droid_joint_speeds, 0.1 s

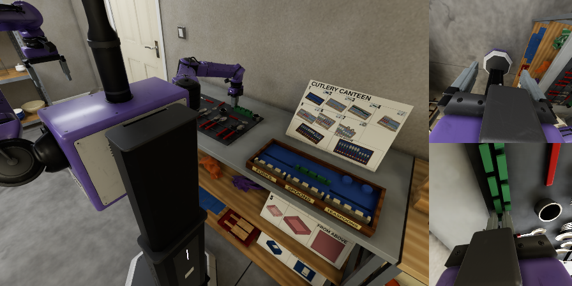R joints 92 37 -77 69 111 -92 102, 225 -767 894, 0 0 -100, 0 100 0, 11. L joints 146 2 41 71 8 -101 69, 523 39 1182, 0 0 -100, 0 -100 0, 94. Torso joints 757. Base. Camera -465 210 1486, 52 -60 -60, -74 -67 3

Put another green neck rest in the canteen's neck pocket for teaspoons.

[0.13, -0.03, -0.10, 0.05, -0.04, -0.07, 0.02, 1.00, 0.00, 0.01, 0.00, 0.01, 0.00, 0.00, 0.00, 0.00, 0.000, 0.000, 0.000, 0.00]
